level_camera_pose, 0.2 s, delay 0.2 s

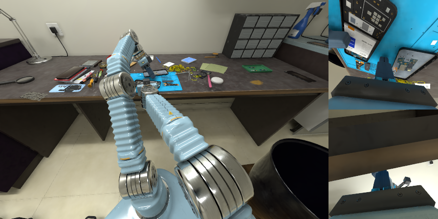R -103 322 550, -21 26 94, -98 0 -22, 0. L -72 324 647, 47 88 -1, -18 11 98, 0. Camera 347, 0 69 72, 100 0 0
R474580388479526594402500478000 L482581412547588499482511598000

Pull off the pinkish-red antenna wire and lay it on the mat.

R474583388479528594402500478000 L482582412547588499482511598000
